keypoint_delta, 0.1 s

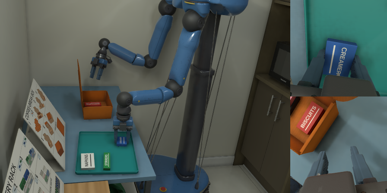R -259 712 1890, -19 90 -40, -86 5 51, 44. L -42 827 1337, 0 100 -1, -100 0 -8, 49. Base. Camera 1648, 4 40 92, 100 -9 0

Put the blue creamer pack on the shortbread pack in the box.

R500500500 L495454511505500503491501497 B500500500
